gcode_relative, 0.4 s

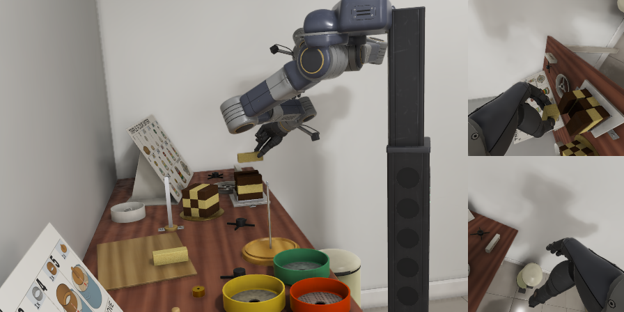R 319 -406 346, 12 5 -99, 29 -96 -2, 96, tips 15 -12 123, 21 106 124, 4 106 125, -13 107 122, -28 104 102. L 386 -161 168, 63 34 -70, -48 88 0, 22, tips 15 -27 124, 23 -64 125, 7 -65 125, -10 -42 59, -22 -41 54. Base. Camera -161 1474 515, 36 -91 -20, -93 -35 -7

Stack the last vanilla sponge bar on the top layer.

T2 G91 G1 X-15.3 Y-13.6 Z-16.8 A0.0 B0.0 C0.0 S7.7
